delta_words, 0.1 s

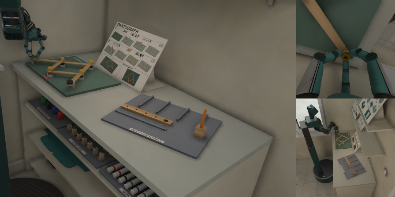R -580 551 1557, 0 100 0, -86 0 -52, 25, tips 0 -20 153, 18 11 152, -19 11 152. Base. Camera 1393, 5 43 90, 99 -12 0

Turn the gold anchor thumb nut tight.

R right 0 ccw 24 open 5t500498500i501501500m498501500
